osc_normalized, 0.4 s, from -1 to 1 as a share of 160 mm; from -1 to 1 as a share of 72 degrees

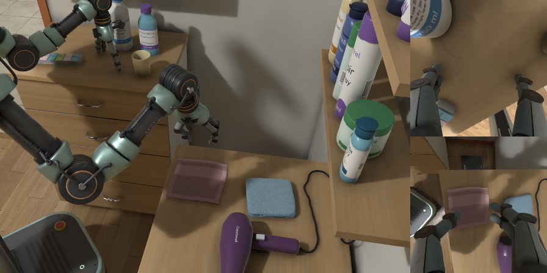R 545 -374 167, 30 2 -95, 68 -71 20, 50, tips 0 -39 146, 12 28 147, -12 28 147. L 545 237 108, 0 0 -100, 0 -100 0, 126, tips 0 75 145, 12 -74 147, -12 -74 147. Camera 71 -1040 949, 43 59 -69, 81 -58 1

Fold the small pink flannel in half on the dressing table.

[0.140, 0.101, -0.305, 0.137, 0.089, -0.556, 0.58, 0.000, 0.098, -0.024, 0.000, -0.082, -0.019, 0.000, -0.082, -0.019, 0.000, 0.000, 0.000, 0.000, 0.000, 0.000, -1.00, 0.000, 0.000, 0.000, 0.000, 0.000, 0.000, 0.000, 0.000, 0.000]
